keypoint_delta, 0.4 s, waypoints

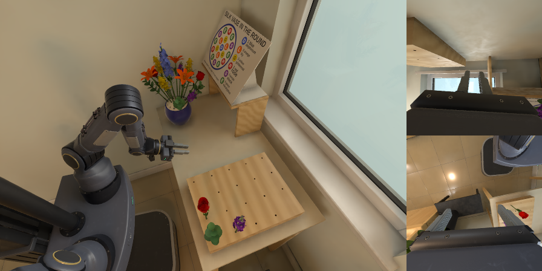R -156 398 -112, 0 100 0, -20 0 98, 110. L -124 741 521, 87 46 20, -17 -9 98, 21. Base. Camera 806, -4 77 63, 100 6 0

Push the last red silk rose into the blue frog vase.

R500500500500500500500500500 L535505391512510429487505428 B500500500
